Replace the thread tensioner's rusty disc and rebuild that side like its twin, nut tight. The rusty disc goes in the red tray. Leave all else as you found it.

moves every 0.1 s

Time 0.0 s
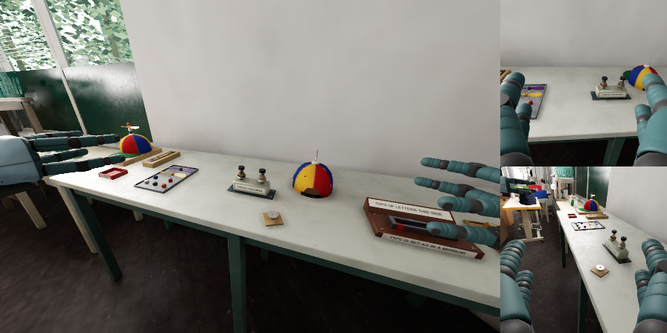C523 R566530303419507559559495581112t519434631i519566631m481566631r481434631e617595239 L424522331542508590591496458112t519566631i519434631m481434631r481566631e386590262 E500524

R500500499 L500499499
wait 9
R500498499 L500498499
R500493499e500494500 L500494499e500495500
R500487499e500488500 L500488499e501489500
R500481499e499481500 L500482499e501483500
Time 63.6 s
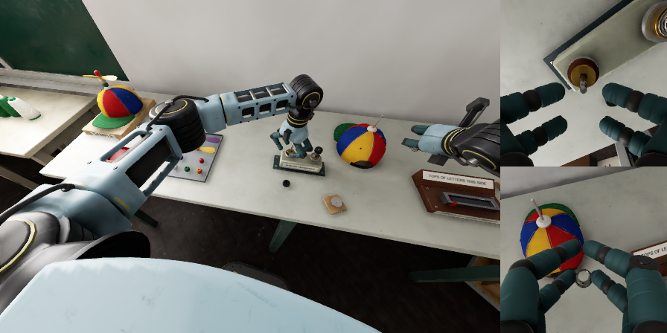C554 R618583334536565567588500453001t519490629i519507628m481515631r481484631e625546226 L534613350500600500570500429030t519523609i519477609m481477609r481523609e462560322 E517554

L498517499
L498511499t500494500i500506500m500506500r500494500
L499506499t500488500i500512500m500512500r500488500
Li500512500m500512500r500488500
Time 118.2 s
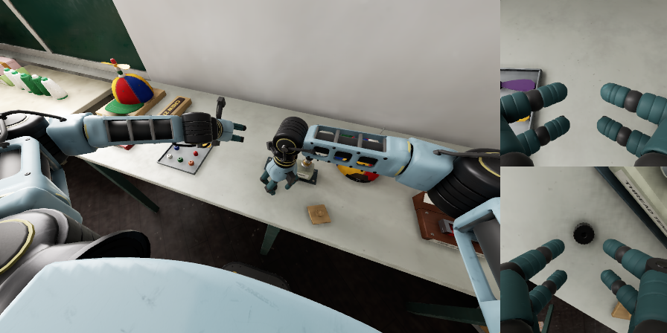C554 R523621321500600500592500539037t519474631i519527631m481527631r481473631e588555282 L482603367524566571595500469026t519521609i519479609m481479609r481521609e397555305 E517554

R501511499
R501516498
R500519498
R500519498
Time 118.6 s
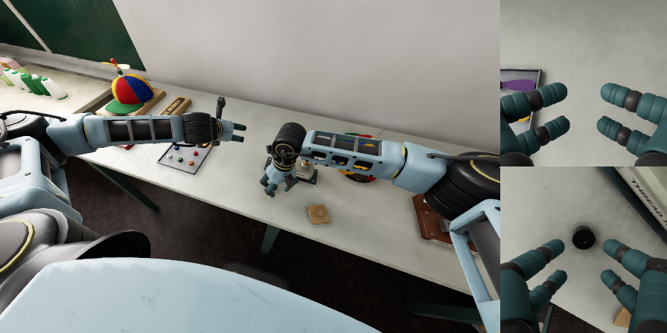C554 R523626321500600500592500539037t519474631i519527631m481527631r481473631e587558282 L482603367524566571595500469026t519521609i519479609m481479609r481521609e397555305 E517554

R500516499
R501511499t500506500i500494500m500495500r500506500
R501506499t500512500i500488500m500489500r500512500
Rm500489500
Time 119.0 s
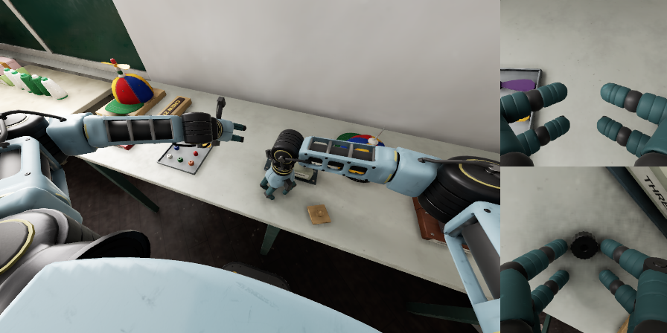C554 R523631321500600500592500539027t519479631i519522631m481523631r481478631e587560282 L482603367524566571595500469026t519521609i519479609m481479609r481521609e397555305 E517554

Rt500504499i500495499m500495499r500505499
Rt500505497i500491496m500493497r500507497
Rt500508496i500487495m500491496r500509496
hold
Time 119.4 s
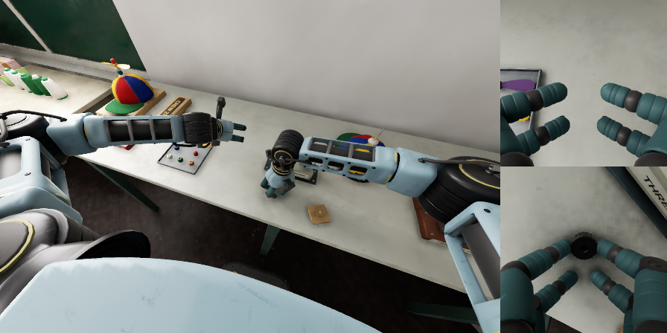C554 R523631321500600500592500539021t519482631i519519631m481515629r481486630e587560282 L482603367524566571595500469026t519521609i519479609m481479609r481521609e397555305 E517554

Rt500508498i500487496m500493498r500506498
Rm500497499
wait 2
R501498499
R501495499
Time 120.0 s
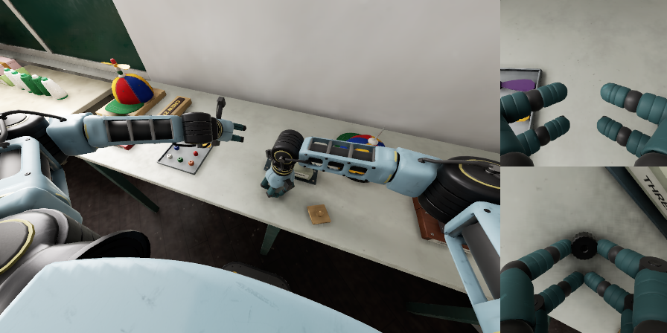C554 R523631321500600500592500539021t519482631i519519631m481508627r481493627e587560282 L482603367524566571595500469026t519521609i519479609m481479609r481521609e397555305 E517554

R500489499
R501483499500498500500
R502476501500490500500
R505469505500479500500
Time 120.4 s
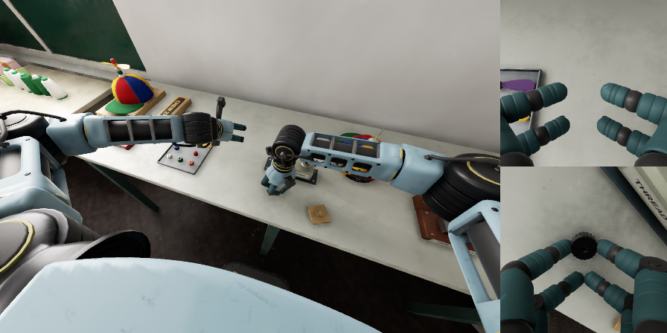C554 R523627321500600500591500541021t519482631i519519631m481508627r481493627e588557282 L482603367524566571595500469026t519521609i519479609m481479609r481521609e397555305 E517554

R508464511500467500500
R510463516500459500500
R511464521500454500500
R511467524500452500500
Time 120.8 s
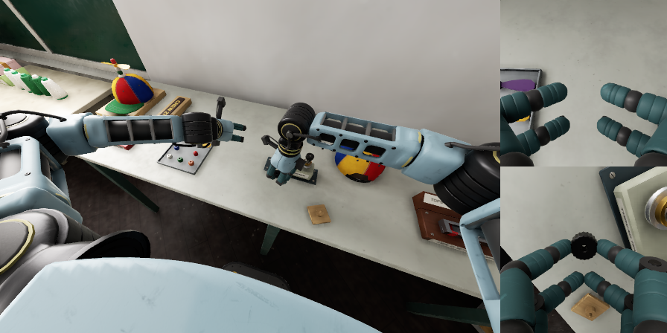C554 R526614326500600500564500577021t519482631i519519631m481508627r481493627e588552282 L482603367524566571595500469026t519521609i519479609m481479609r481521609e397555305 E517554

R511470527500451500500
R511472530500451500500
R511474533500451500500
R511476535501452500500
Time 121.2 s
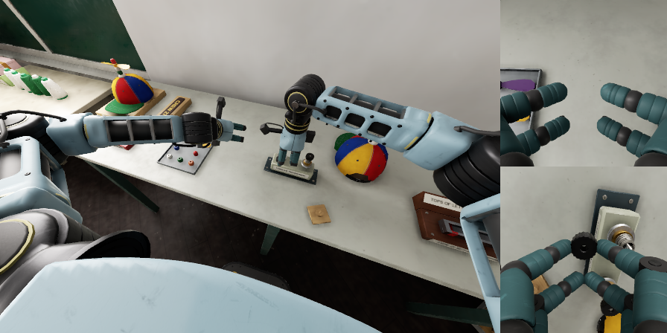C554 R529604337500600499512501599021t519482631i519519631m481508627r481493627e585548284 L482603367524566571595500469026t519521609i519479609m481479609r481521609e397555305 E517554

R510483535501456500500
R509491533501462500500
R507500524501473500500
R505506514501482500500
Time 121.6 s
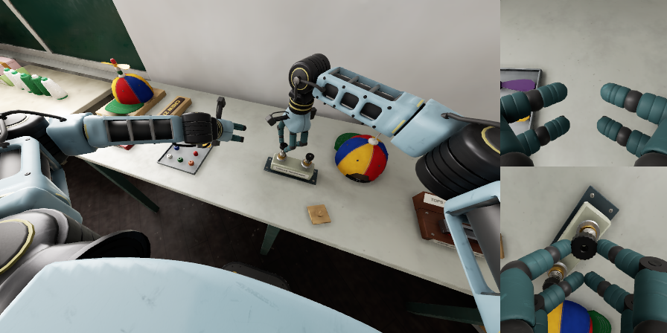C554 R532600348500600499467501594021t519482631i519519631m481508627r481493627e578546286 L482603367523566571595500469026t519521609i519479609m481479609r481521609e397555305 E517554

R503507505
R501504501501496500500
hold
hold
